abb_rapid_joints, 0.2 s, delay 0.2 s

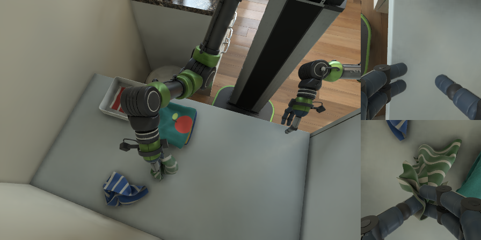R joints 10 29 104 30 -93 151, 653 -250 215, 13 8 -99, -84 -52 -15, 0, tips 0 -5 142, 12 7 145, -12 6 144. L joints -65 -45 140 -63 -78 -101, 283 148 52, 42 6 -91, 90 14 42, 34, tips 0 26 145, 12 -25 147, -12 -25 147. Torso joints 604. Base. Camera 709 -109 831, -32 -20 -93, -43 90 -5
T_ROB_R: MoveAbsJ [9.8,29.2,104.4,29.9,-92.7,151.3], vmax, fine, tool0;
T_ROB_R: g_MoveTo 0.0;
T_ROB_R: Set_thumb [0.0,-5.1,141.6];
T_ROB_R: Set_index [11.5,6.8,144.7];
T_ROB_R: Set_middle [-11.5,6.1,143.9];
T_ROB_L: MoveAbsJ [-65.2,-44.8,139.8,-63.1,-77.7,-101.4], vmax, fine, tool0;
T_ROB_L: g_MoveTo 33.5;
T_ROB_L: Set_thumb [0.0,25.9,145.4];
T_ROB_L: Set_index [11.5,-24.6,146.8];
T_ROB_L: Set_middle [-11.5,-24.7,147.1];
Set_torso [603.6];
Set_base [0.0,0.0,0.0];

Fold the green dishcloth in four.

T_ROB_R: MoveAbsJ [5.6,25.6,106.5,29.0,-91.4,151.2], vmax, fine, tool0;
T_ROB_R: Set_thumb [0.0,14.9,129.6];
T_ROB_R: Set_index [11.5,-11.1,135.6];
T_ROB_R: Set_middle [-11.5,-9.9,135.5];
T_ROB_L: g_MoveTo 33.6;
T_ROB_L: Set_thumb [0.0,26.0,145.4];
T_ROB_L: Set_index [11.5,-24.7,146.7];
T_ROB_L: Set_middle [-11.5,-24.8,147.0];
Set_base [0.2,0.0,0.0];
